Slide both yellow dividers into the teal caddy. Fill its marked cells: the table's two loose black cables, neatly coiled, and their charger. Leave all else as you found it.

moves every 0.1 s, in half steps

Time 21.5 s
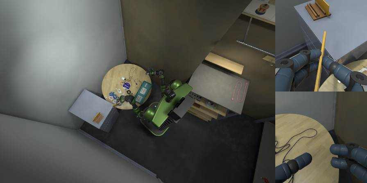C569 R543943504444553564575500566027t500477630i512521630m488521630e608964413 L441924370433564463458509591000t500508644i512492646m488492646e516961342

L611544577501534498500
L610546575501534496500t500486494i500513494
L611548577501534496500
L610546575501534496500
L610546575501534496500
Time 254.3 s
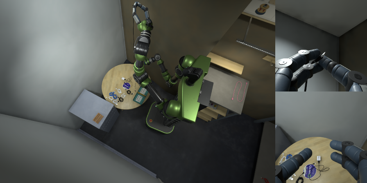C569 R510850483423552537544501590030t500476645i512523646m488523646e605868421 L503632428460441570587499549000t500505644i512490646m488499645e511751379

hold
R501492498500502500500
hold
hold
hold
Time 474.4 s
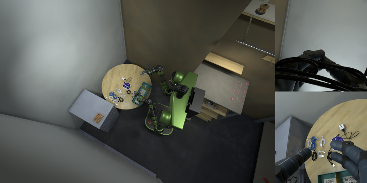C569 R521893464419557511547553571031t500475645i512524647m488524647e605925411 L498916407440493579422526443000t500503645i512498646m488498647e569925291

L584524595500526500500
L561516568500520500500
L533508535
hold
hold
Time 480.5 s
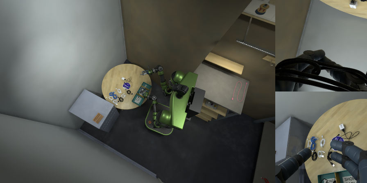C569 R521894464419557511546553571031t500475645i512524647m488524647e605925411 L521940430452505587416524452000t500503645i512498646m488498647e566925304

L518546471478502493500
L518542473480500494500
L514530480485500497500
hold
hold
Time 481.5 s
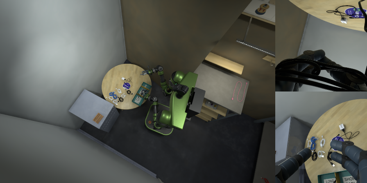C569 R521894464419557511546553571031t500475645i512524647m488524647e605925411 L524949425452518586416520450000t500503645i512498646m488498647e566925301

L497508486493500497500
L494516475486500495500
L492524465482500494500
L491524463480502492500
L489528463480502492500
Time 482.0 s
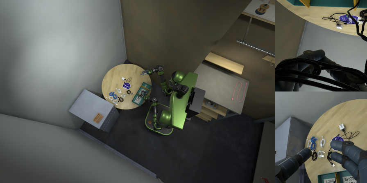C569 R521894464419557511546553571031t500475645i512524647m488524647e605925411 L523952421453527584417518448000t500503645i512498646m488498647e566925297

L490528465478502493500
L488528468478500493500
L489528470475500491500
L489530470475502489500
L489532470475502489500
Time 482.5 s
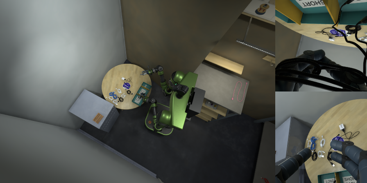C569 R521894464419557511546553571031t500475645i512524647m488524647e605925411 L520959414456543579417514446000t500503645i512498646m488498647e567925294

L489532470475502489500
L487530472475500489500
L492520481482500492500
hold
hold
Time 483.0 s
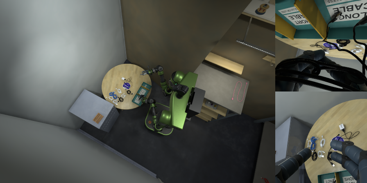C569 R521894464419557511547553571031t500475645i512524647m488524647e605925411 L518965409460557572417512445000t500503645i512498646m488498647e567925294

hold
L501498498
hold
hold
hold
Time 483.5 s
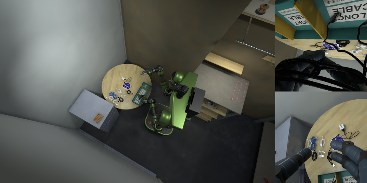C569 R521894464419557511547553571031t500475645i512524647m488524647e605925411 L518965409460558572417512445000t500503645i512498646m488498647e567925294

hold
hold
hold
hold
hold
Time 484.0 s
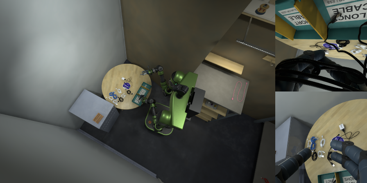C569 R521894464419557511547553571031t500475645i512524647m488524647e605925411 L518965409460558572417512445000t500503645i512498646m488498647e567925294

hold
hold
hold
hold
hold
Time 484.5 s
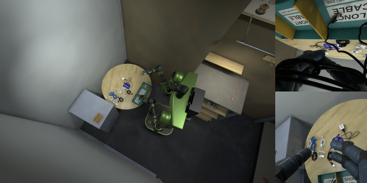C569 R521894464419557511547553571031t500475645i512524647m488524647e605925411 L518965409460558572417512445000t500503645i512498646m488498647e567925294

hold
hold
hold
hold
hold
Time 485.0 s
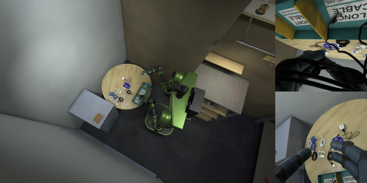C569 R521894464419557511547553571031t500475645i512524647m488524647e605925411 L518965409460558572417512445000t500503645i512498646m488498647e567925294

hold
hold
hold
hold
L486506503491490496500
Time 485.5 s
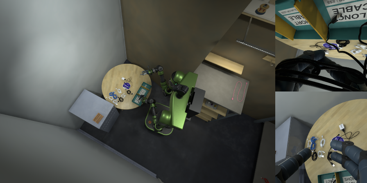C569 R521894464419557511547553571031t500475645i512524647m488524647e605925411 L518965409460558572417512445000t500503645i512498646m488498647e567925294

L473512506484480492500
L464516513476472487500
L464518513474472486500
L467520510472476484500
L473524506471482480500
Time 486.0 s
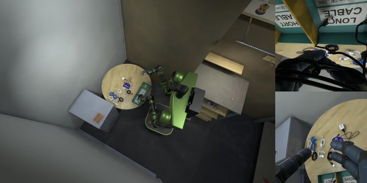C569 R521894464419557511547553571031t500475645i512524647m488524647e605925411 L511969411455571555428509431000t500503645i512498646m488498647e565925308

L477528506468490477500
L481532507467496473500
L485536506465500473500
L486534503467500473500
L492524502477500481500
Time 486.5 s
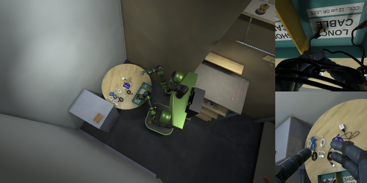C569 R521894464419557511547553571031t500475645i512524647m488524647e605925411 L508977412468588534432504426000t500503645i512498646m488498647e560923323

hold
hold
hold
hold
R500498498
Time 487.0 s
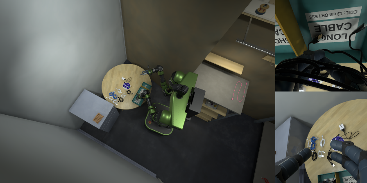C569 R521894464419557511546553571031t500475645i512524647m488524647e605925411 L507978412472591529433503426000t500503645i512498646m488498647e559922326

hold
hold
hold
R501498498
hold
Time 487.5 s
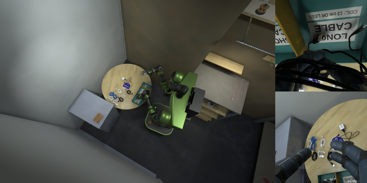C569 R521894464419557511546553571031t500475645i512524647m488524647e605925411 L507978412472591529433503426000t500503645i512498646m488498647e559922326

hold
hold
hold
hold
hold
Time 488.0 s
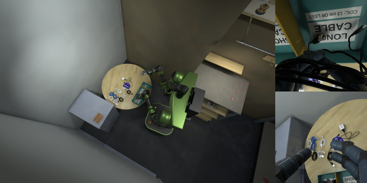C569 R521894464419557511546553571031t500475645i512524647m488524647e605925411 L507978412472591529433503426000t500503645i512498646m488498647e559922326

hold
hold
hold
L501504496490510494500
L502508491483520490500
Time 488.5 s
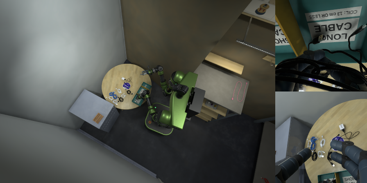C569 R521894464419557511546553571031t500475645i512524647m488524647e605925411 L507978412473592529432503427000t500503645i512498646m488498647e559922326

L502512489478530485500
L504512489475532483500
L504510491475532483500
L504508491475532483500
L502510489478534487500
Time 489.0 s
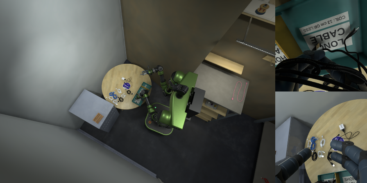C569 R521894464419557511546553571031t500475645i512524647m488524647e605925411 L508981410489598516418500443000t500503645i512498646m488498647e557921329

L502510489484538492500
L504508491488540495500
L504508489489542498500
L504506489491542498500
L502506489491542498500
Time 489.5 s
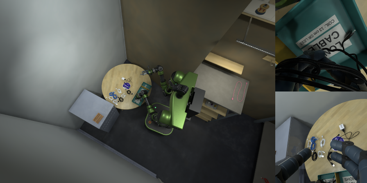C569 R521893464419557511546553571031t500475645i512524647m488524647e605925411 L509983408496600508406499466000t500503645i512498646m488498647e557922328

L502504491491542498500
L502506491491542498500
L502506491492542500500
L502506491492540500500
L503502493494528499500
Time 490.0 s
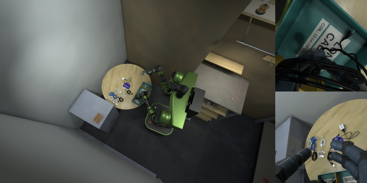C569 R521894464419557511546553571031t500475645i512524647m488524647e605925411 L509985406499600502400500499000t500503645i512498646m488498647e558922325

hold
hold
hold
hold
hold
